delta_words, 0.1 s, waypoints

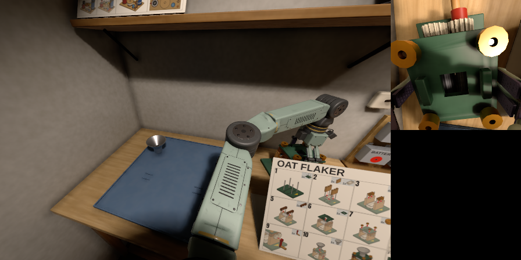R 471 431 430, 0 100 0, -11 0 -99, 120. Base. Camera 549, 0 56 83, 100 0 0

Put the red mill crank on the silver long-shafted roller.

R right 8 up 2 near 7 cw 18 close 20 B500500500
